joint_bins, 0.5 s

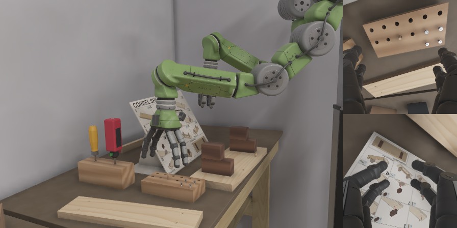R joints -10 -21 57 86 119 149 29, 458 -132 221, 14 2 -99, -17 99 0, 39, tips 18 -28 147, 18 27 147, -18 27 147, -18 -27 147. L joints 7 22 15 64 136 119 94, 596 279 116, 7 8 -99, -78 63 0, 126, tips 18 71 147, 18 -71 148, -18 -71 148, -18 71 148. Torso joints 827. Base. Camera 481 1224 420, 9 -98 -17, -100 -9 -4

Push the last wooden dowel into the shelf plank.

128 128 128 128 128 128 128 80 128 128 128 128 128 128 128 128 128 128 128 128 128 128 128 128 128 128 128 216 128 117 128 128 137 128 128 137 128 128 119 128 128 128 128 128
